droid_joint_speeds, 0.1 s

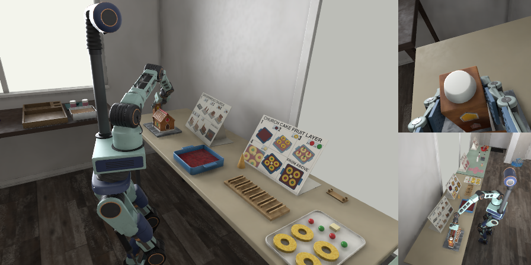R joints -60 62 7 59 -127 -32 -84, 259 785 159, -21 72 -66, 96 28 0, 49. Torso joints 384. Base. Camera 42 -1112 731, 27 88 -38, 96 -27 3

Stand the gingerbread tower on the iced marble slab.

[0.00, 0.01, -0.01, -0.01, 0.00, 0.00, 0.01, 0.68, -0.001, 0.000, 0.000, 0.00]
